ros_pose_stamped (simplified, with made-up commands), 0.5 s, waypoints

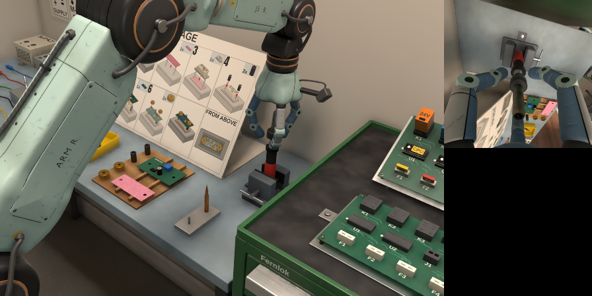R 549 114 154, -1 2 -100, -100 5 1, 37, tips 0 -27 147, 23 14 147, -23 13 146. Base. Camera -31 -481 641, 51 67 -54, 81 -59 3
pose: {position: {x: 0.5490, y: 0.1136, z: 0.1539}, orientation: {x: -0.689, y: 0.725, z: 0.009, w: 0.004}}
gripper: {position: 0.0375}
thumb: {thumb_x: 0.0000, thumb_y: -0.0265, thumb_z: 0.1467}
index: {index_x: 0.0234, index_y: 0.0136, index_z: 0.1466}
middle: {middle_x: -0.0232, middle_y: 0.0130, middle_z: 0.1465}
base: {forward: 0.0000, left: 0.0000, turn_left: 0.000}

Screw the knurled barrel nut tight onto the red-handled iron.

pose: {position: {x: 0.5494, y: 0.1130, z: 0.1646}, orientation: {x: -0.689, y: 0.725, z: 0.015, w: 0.011}}
gripper: {position: 0.0368}
thumb: {thumb_x: 0.0000, thumb_y: -0.0262, thumb_z: 0.1460}
index: {index_x: 0.0225, index_y: 0.0136, index_z: 0.1462}
middle: {middle_x: -0.0227, middle_y: 0.0126, middle_z: 0.1459}
